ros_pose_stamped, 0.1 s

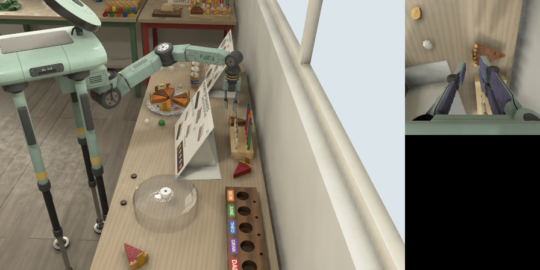R 784 -225 114, 0 0 -100, 81 -58 0, 26. Base. Camera -129 -1572 1045, 40 72 -57, 88 -48 2
pose: {position: {x: 0.7839, y: -0.2254, z: 0.1138}, orientation: {x: -0.890, y: -0.457, z: 0.000, w: 0.001}}
gripper: {position: 0.0262}
base: {forward: 0.0000, left: 0.0000, turn_left: 0.000}

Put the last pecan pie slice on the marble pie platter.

pose: {position: {x: 0.7844, y: -0.2241, z: 0.1018}, orientation: {x: -0.892, y: -0.453, z: 0.000, w: 0.001}}
base: {forward: 0.0000, left: -0.0002, turn_left: 0.000}
